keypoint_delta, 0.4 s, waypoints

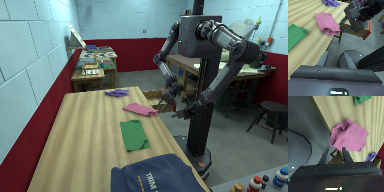R 133 617 1125, -58 81 8, -80 -58 11, 40. L 219 576 933, -43 62 66, 83 0 55, 50. Base. Camera 1463, 0 42 91, 100 0 0

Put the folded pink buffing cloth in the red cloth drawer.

R501500500 L484500499499499501500499500 B486503499
